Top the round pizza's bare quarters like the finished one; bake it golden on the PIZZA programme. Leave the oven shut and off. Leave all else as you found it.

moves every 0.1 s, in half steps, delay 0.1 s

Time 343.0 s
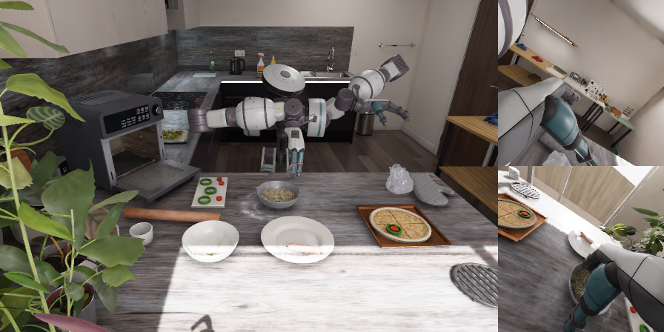C526 R551651556500600500489500401119t521486652i530630654m506630655e442614606 L667608587544539419411508455119t521513652i530370654m506370654e700566688

hold
R500496500 L500496500
R500488500e504516493 L499488502e494484506
R499478502e507524490 L501478503e491468509
R499468502e509516491 L499468502e491456509
R500458500e510502494 L499460502e491450509
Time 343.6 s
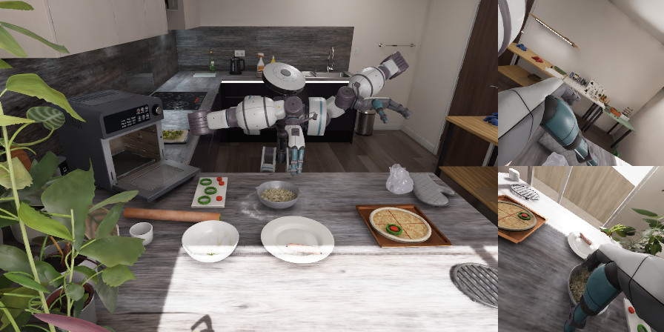C526 R551647557500600500489500401119t521486652i530630654m506630655e443617605 L667603588545539419411509455119t521513652i530370654m506370654e698560690

R502450501e512494495 L501452503e489446512
R502446501e514490496 L502446501e491446513
R500450500e510484499 L500448500e490448510
R500456500e507480499 L500456500e492452507
R500462500e506480501 L500462500497500501500e495454504
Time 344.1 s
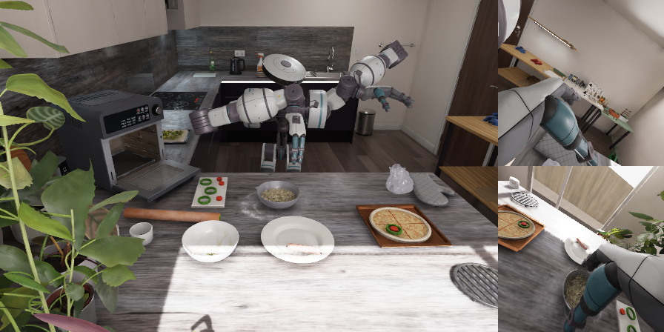C526 R551634557500600500490500401119t521486652i530630654m506630655e446615604 L667591588545539419411509455119t521513652i530370654m506370654e696549692

R500458500497500501500e506478501 L500456500e494452506
R500456500e506474501 L500458500500500500500e493450505
R500456500e508474502 L499456502e493450505
R500456500e508472502 L499454502e494450506
R500454500e508470502 L500454500e494450508
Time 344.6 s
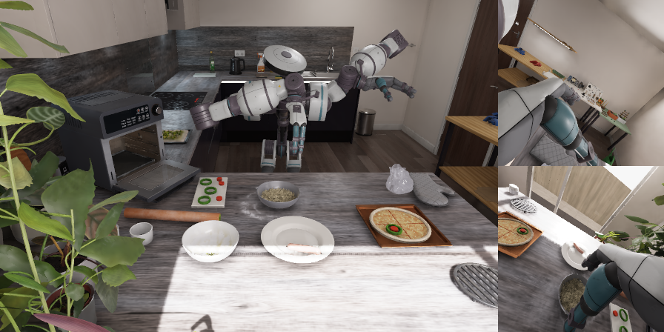C526 R551623557500600499489499401119t521486652i530630654m506630655e447608605 L667579588545538419411508455119t521513652i530370654m506370654e694536694

R500456500e507472504 L500458500e494452506
R500460500e506472506 L500460500e495452504
R500458500e506470506 L500458500e494450503
R500456500e506470506 L502456501e493448505
R500458500e507470508 L501456503e493448505
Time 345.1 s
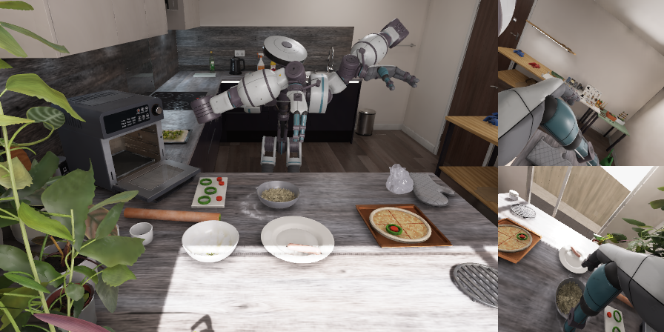C526 R551610557500600499489499401119t521486652i530630654m506630655e450599606 L667567588545538419411508455119t521513652i530370654m506370654e692520695

R502456501e507468508 L499456502e493446505
R502456501e509470509 L500456500e491446504
R500458500e508472511 L500458500e492444502
R500458500e509472514 L500458500e489440503
R500462500e509474514 L498460499e488438501
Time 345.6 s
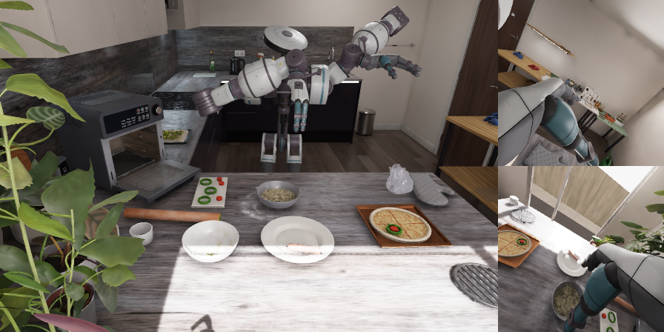C526 R551598557500600499490499401119t521486652i530630654m506630655e452591608 L667555588545538419411508455119t521513652i530370654m506370654e690505697

R500472500e509482516 L499468497e487440495
R499484497e508490518 L500480496e489448492
R499494497503500499500e510508510 L500492496e490466493
R499506497e510520503 L498504495503500499500e492486494
R501508498e505516498
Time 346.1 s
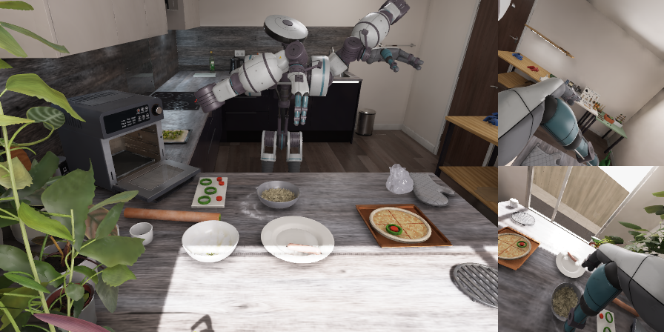C526 R551595557500600501490501401119t521486652i530630654m506630655e454590612 L667551588545539419411509455119t521513652i530370654m506370654e687493694

Re503502499
hold
hold
B502500498
B511502486
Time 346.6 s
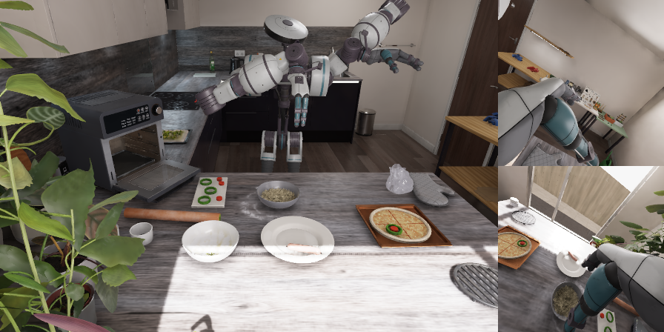C526 R551595557500600500490500401119t521486652i530630654m506630655e455591612 L667551588545539419411509455119t521513652i530370654m506370654e687493694

B525504468
B537505452
B544505444
B543505446
B533504458
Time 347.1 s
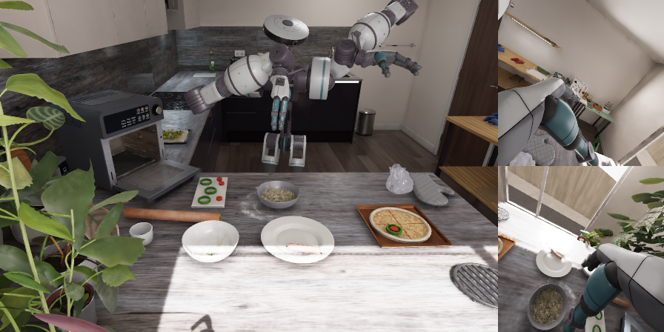C526 R523596539500600501473501404119t521486652i530630654m506630655e437591611 L642552551531539413405509470119t521514652i530370654m506370654e679493654

B518503477
hold
hold
hold
hold
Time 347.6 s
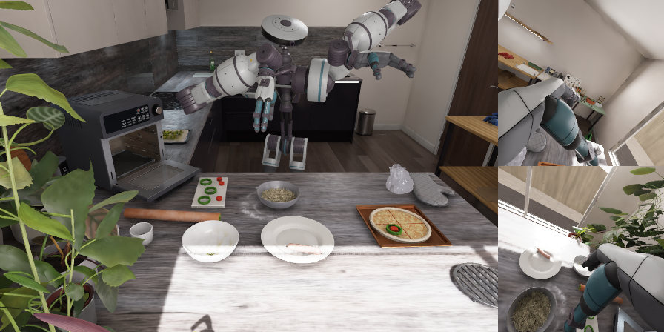C526 R517593540500600500470500405119t521486652i530630654m506630655e433591611 L636550547527538412404508474119t521514652i530370654m506370654e677493645

hold
hold
hold
hold
hold
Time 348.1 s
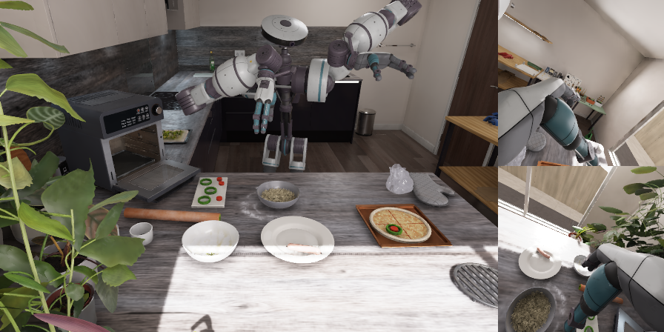C526 R515595537500600500469501405119t521486652i530630654m506630655e433591611 L635551544527539412404509474119t521514652i530370654m506370654e677493645

hold
hold
Li498500500m500510500
Li496500500m500536493
Li493500499m501563468
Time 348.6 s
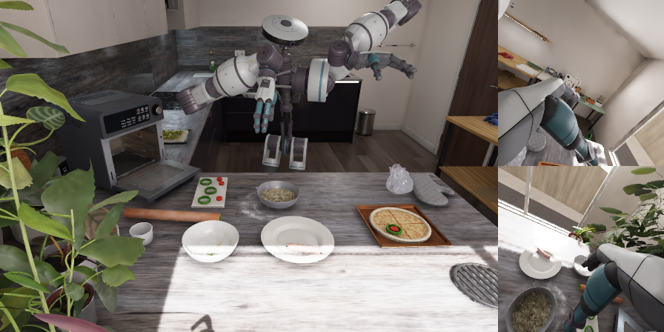C526 R515595537500600500469500405119t521486652i530630654m506630655e433591611 L635551544527539412404509474119t521514652i529370654m506376654e677493645

Li494500499m502559448
Lm503536449
hold
hold
Lm500501497
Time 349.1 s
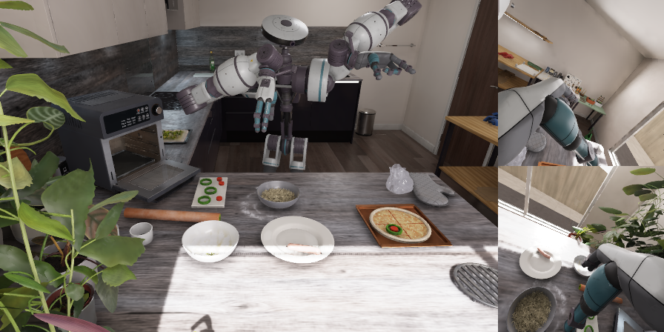C526 R516595538500600500470500405119t521486652i530630654m506630655e433591611 L635551545527539412404509474085t521514652i522371653m509446594e677493645

hold
Lm500500499
hold
R498494499 Lt500498501i499509502
R492474498499500493500e480464512 L496502500t500495501i499513502
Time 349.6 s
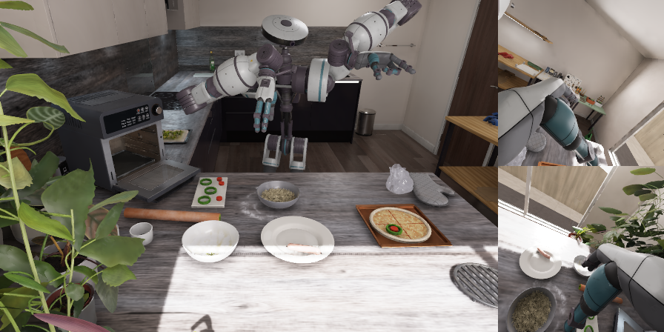C526 R516594538500600500470500405119t521486652i530630654m506630655e433591611 L635551545527539412404509474085t521514652i522371653m509446593e677493645

R486448497497500485500e461432527 L494504499t500492501i500514501
R478424499496500478500e450410539 L488506501t500489501i500512500
R473412499495500475500e454424539 L487508502t500488501i500510500
R471406498496500473500e466456529 L488510501i500510498
R472408497496500473500e477480522 L489508499t500495499i501511492
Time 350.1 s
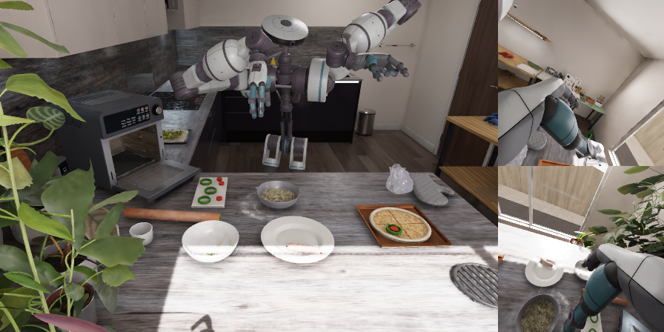C526 R511575537518598497470503405119t521486652i530630654m506630655e423573619 L633552545527539412404509474058t522498654i521394654m509446593e675492643

R474410493496502473500e483488516 L490510497t500494499i502510487
R476412494495502475500e486488513 L490506497t500491500i503509484
R479430498496500478500e490492510 L491508500t500492498i502509489
R484446500497500485500 L495502502t501490491i501504494
R493472501498500492500 L497502501t502489484i500503499
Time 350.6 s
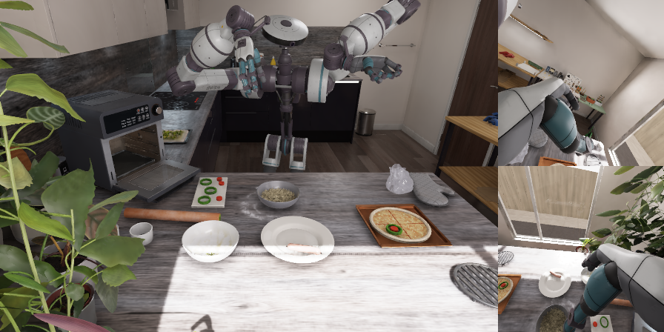C526 R506554536538592494470506405119t521486652i530630654m506630655e419570622 L630554544527539412404509474038t522486651i525410635m509446593e672491640

Lt502489482i501503500
Lt501491488i500503500
Lt499498499
Lt500497502i501506498m500500498
Lt500502499i500501500m500499500
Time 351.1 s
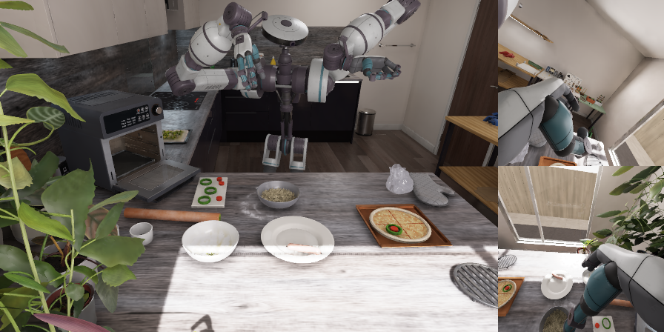C526 R506553536539592493470506405119t521486652i530630654m506630655e419570622 L630555544527539412404509474024t524475636i525414635m509446593e672492640

Lt501498497i500499500m500500501
Lm500500501
R500500500 Lt500497499
L503504499502500501500t500497499i500503499m500500499
L504510500503500504500t500498500i500499500m500500499
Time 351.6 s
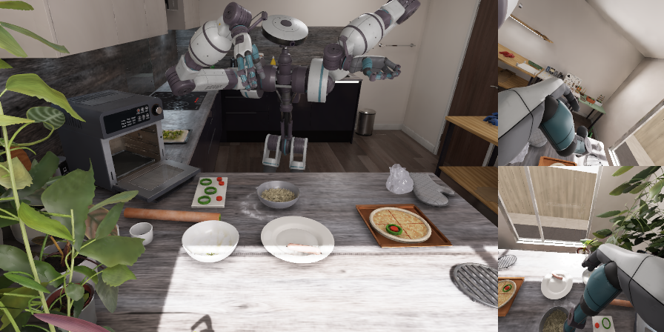C526 R506553536539592493470506405119t521486652i530630654m506630655e419570622 L630555544527539412404509474022t524472633i525413635m509446593e672492640

L507516499505498507500i500499500m500501500
L511522501509498509500m500500501e512508504
L513528500509498512500e515508506
L512536502510498515500e520514506
L512542502513498518500e525520504
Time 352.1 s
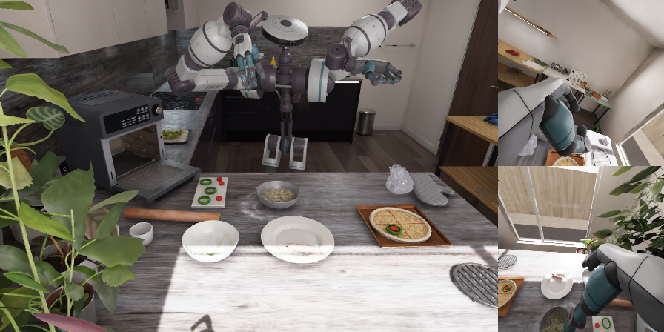C526 R506553536539592493470506405119t521486652i530630654m506630655e419570623 L633562545525548416404501473021t524470633i525413635m509446593e676494640

L512550502515498522500e528524506
L512552504516498525500e533526506
L510560507519500528500e535530507
L505564507520500531500e538532509
L501570510520498534500e538538505
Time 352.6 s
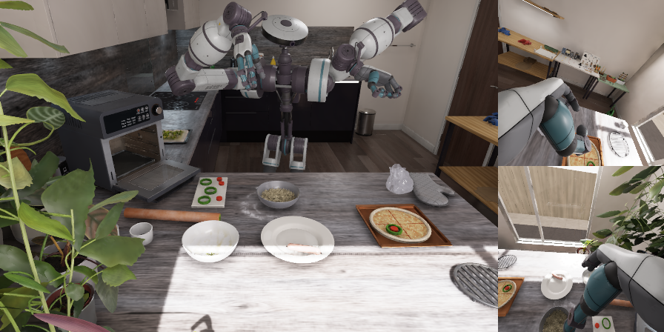C526 R506553536539592493470506405119t521486652i530630654m506630655e419570623 L635577546512564425406483470021t524470633i525413635m509446593e685502642

L493572512521498536500e541544504
L486572513521500541500e544548508
L478572515521500545500e544550508
L468570517522498548500e546556504
L459568517522498553500e544562503
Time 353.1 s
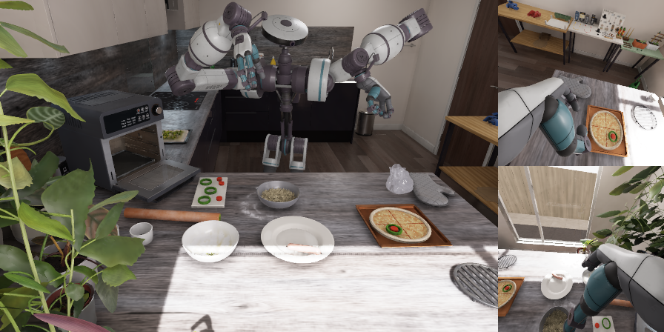C526 R506553536539592493470506405119t521486652i530630654m506630655e419570623 L630595550489576437417458464021t524470633i525413635m509446593e693512643

L450564516521498554500e544566503
L440554515519498558500e544570503
L432546513520498561500e543576500
L425536512518498564500e539580498
L421526508517494566500e538584498
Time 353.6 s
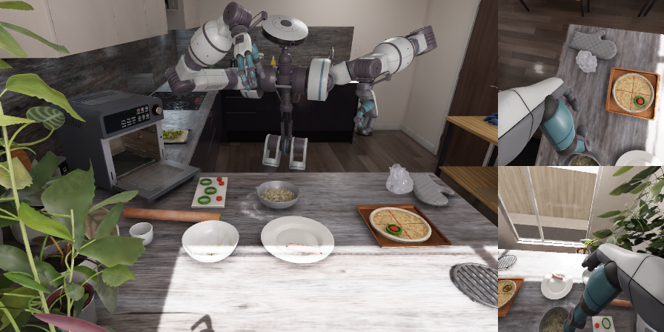C526 R506553536539592493470506405119t521486652i530630654m506630655e419570622 L613610555451571449448430452021t524470633i525413635m509446593e704529643

L418512501516492568500e533588493
L416502496516492568500e531594489
L415488489515490569500e524596485
L419480482515486569500e520602484
L427472472517482570500e516600483
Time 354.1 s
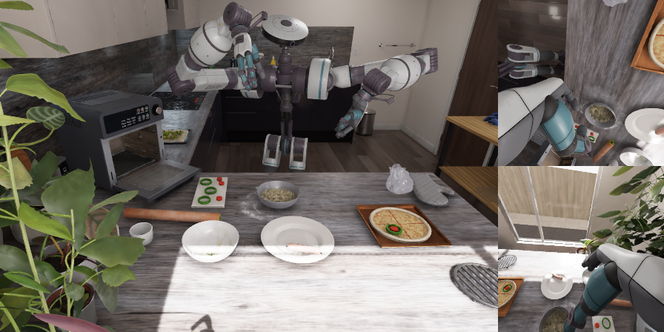C526 R506553536539592493470506405119t521486652i530630654m506630655e419570623 L587609554420534450507423437021t524470633i525413635m509446593e713556639

L433466464518480569500e510598481
L440464456519478567500
L446464448520476565500
L455468440523474562500
L463476434527472560500e484596466
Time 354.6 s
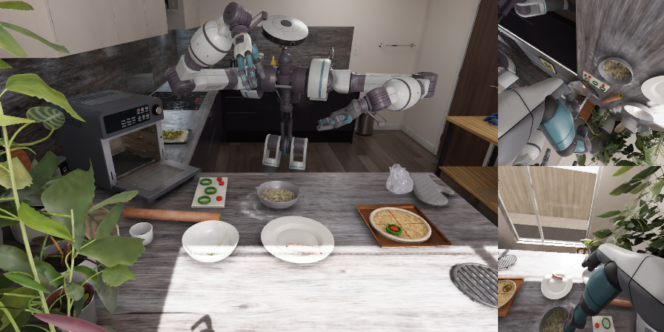C526 R506553536539592493470506405119t521486652i530630654m506630655e419570622 L573599542422500437555451432021t524471633i525413635m509446593e714577634

L465486429530472555500e476592460
L466498427533470549500e472590460
L466512427536470547500e465592459
L465528429539472541500e459590458
L460544435543474534500e454588455
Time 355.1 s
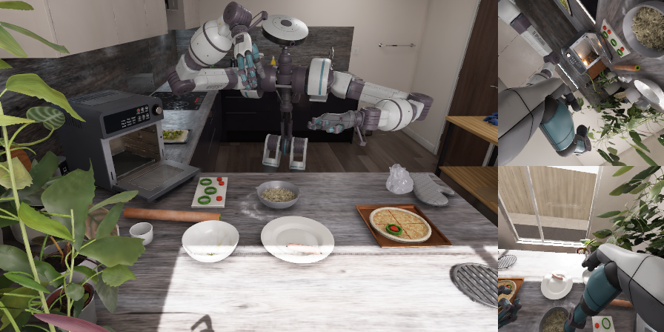C526 R506553536539592493470506405119t521486652i530630654m506630655e419570623 L565599521447493415584508447021t524471633i525413635m509446593e705606621

L453556440546476529500e448582454
L442570451549480524500
L432576461549484519500
L423586474550488513500e433570451
L415590486551492507500e429562450
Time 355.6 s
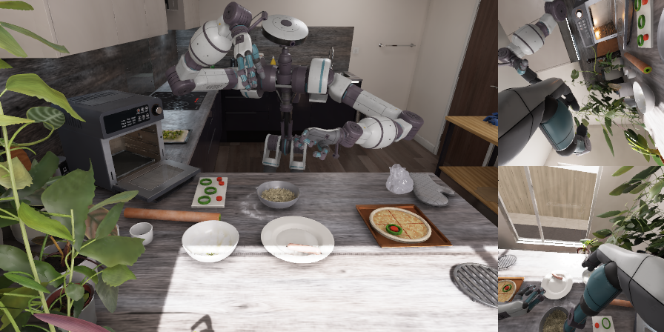C526 R506553536539592493470506405119t521486652i530630654m506630655e419570623 L551616509460520410586542471021t524471633i525413635m509446593e693622611

L407590495549496501500e425552449
L401582506545500497500e422540447
L399582514542502493500e420532446
L397574518538506489500e418522445
L396566521534510484500e415512443
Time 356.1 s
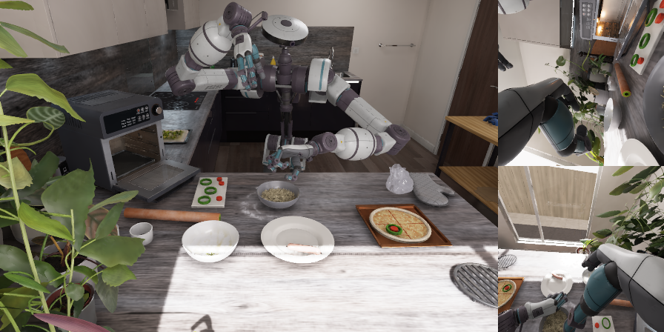C526 R506553536539592493470506405119t521486652i530630654m506630655e419570622 L523643511463558428588547492021t524471633i525413635m509446593e669637594

L398556525529514484500e415504443
L403548525526516482500e417494444
L407540525520516479500
L414528524515518481500
L421526528515518481500
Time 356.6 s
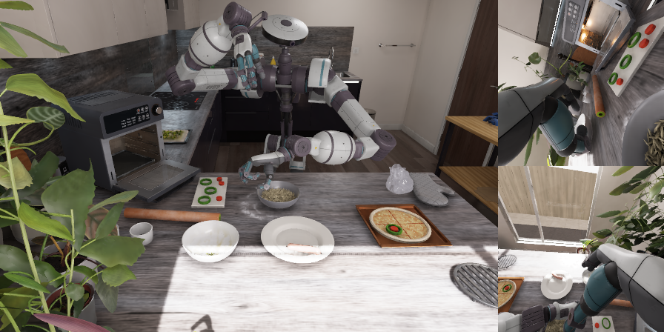C526 R506553536539592493470506405119t521486652i530630654m506630655e419570623 L497656518466577447593533488021t524471633i525413635m509446593e646635580

L429520527512518482500
L433514528510518481500e429470459
L440512527508518481500e434466462
L444508529507518483500e437466466
L451506528507518483500e440468472
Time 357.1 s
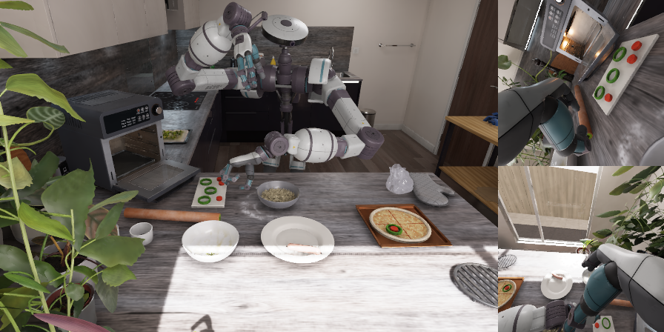C526 R506553536539592493470506405119t521486652i530630654m506630655e419570622 L480661526472587459595519474021t524471633i525413635m509446593e628628570

L456502526506516485500e443468476
L460500524506516485500e448468479
L466504525505514487500e451470481
L470500522504514488500e457470484
L473498520502512488500e459472487
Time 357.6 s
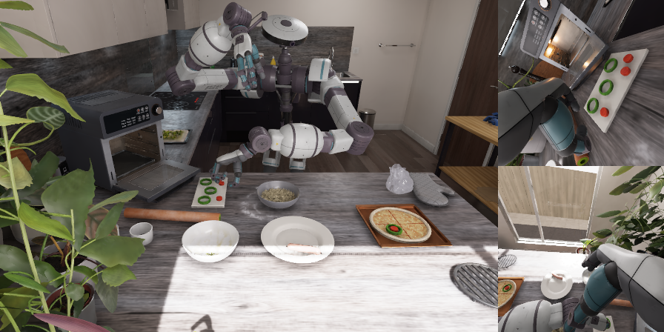C526 R506553536539592493470506405119t521486652i530630654m506630655e419570622 L471662533478592466592508462021t524471633i525413635m509446593e615620564

L476498519501510489500e463476489
L481498515502508492500e471478491
L486498513502508492500e474482493
L488496509501508494500e478484495
L491500509503506495500e482488495
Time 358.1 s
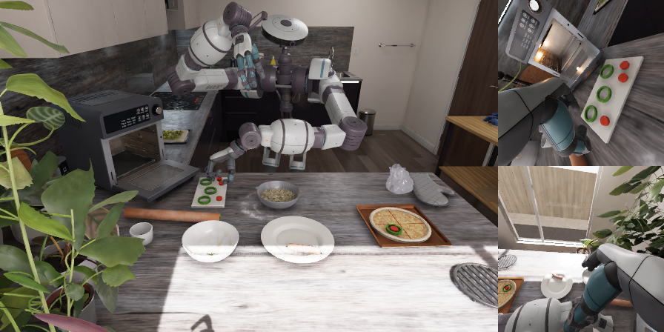C526 R506553536539592493470506405119t521486652i530630654m506630655e419570623 L466661537483593469589501454021t524471633i525413635m509446593e608615562

L493500505502504496500e488490496
L495498504
hold
hold
hold
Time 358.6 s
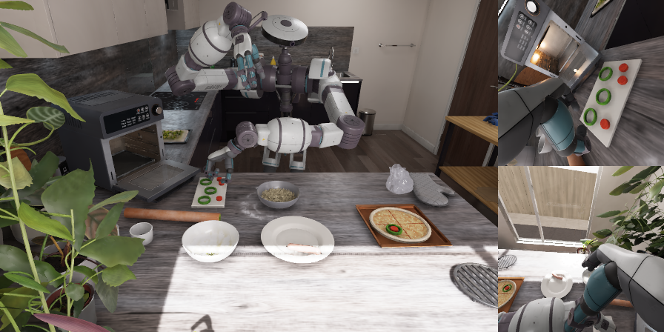C526 R506553536539592493470506405119t521486652i530630654m506630655e419570622 L465661539484594470588500452021t524471633i525413635m509446593e605613562

hold
L500522500
L500542500498502499500
L500550500
L499540497
L500526500
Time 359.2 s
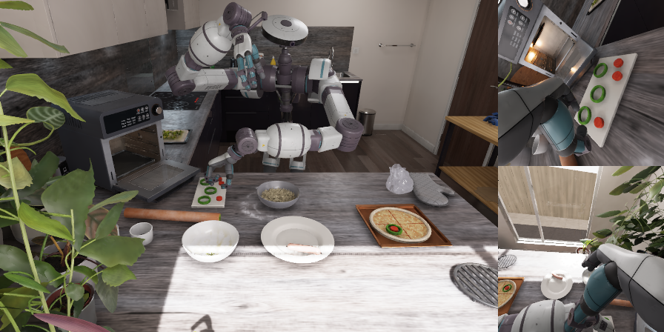C526 R506553536539592493470506405119t521486652i530630654m506630655e419570622 L465670538484594470587499452021t524471633i525413635m509446593e605617563

hold
L500498500
hold
L500504500
L504520500
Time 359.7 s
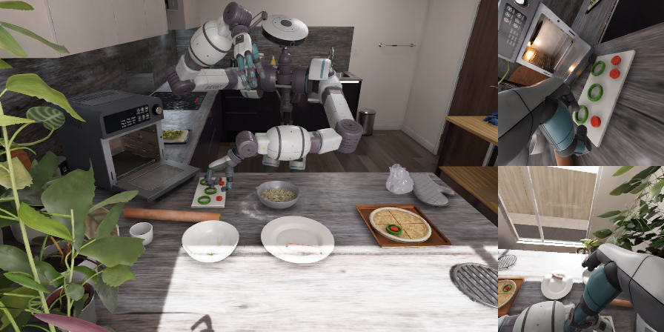C526 R506553536539592493470506405119t521486652i530630654m506630655e419570622 L465671538484594469587499452021t524471633i525413635m509446593e605618563

L511536501
L513544500e511516506
L510542499
L505534498
L502528501
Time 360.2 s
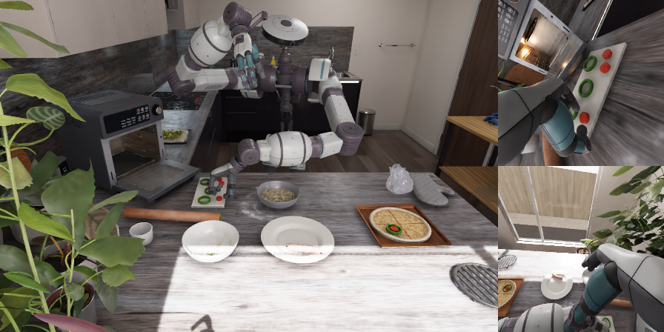C526 R506553536539592493470506405119t521486652i530630654m506630655e419570623 L467681538484594470587499451021t524471633i525413635m509446593e606622565

L500514500
L500506500
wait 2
L500504500i500500501
L500508500
hold
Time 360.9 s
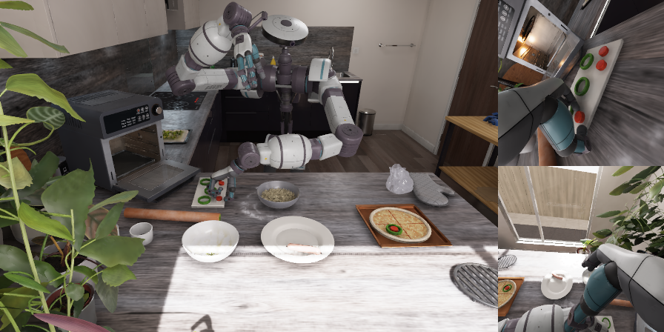C526 R506553536539592493470506405119t521486652i530630654m506630655e419570623 L467683539484594470587500452021t524471633i525413634m509446593e606624565

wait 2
L501502498t500496500i500503501
L501498498t500495500i501504501
L501496498
Lt500497500i501505500
Li500505500
